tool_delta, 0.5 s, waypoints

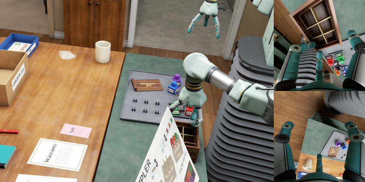R 402 615 1496, 0 100 0, -25 0 -97, 142, tips 0 -82 147, 71 41 147, -71 41 147. L 267 724 898, 12 99 3, -99 12 5, 68, tips 0 85 143, 18 -10 146, -18 -10 147. Base. Camera 1635, 5 56 82, 100 -10 0

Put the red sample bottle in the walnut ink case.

R500500500 L393481503487503455479t500460503i503498500m497498500 B500500500
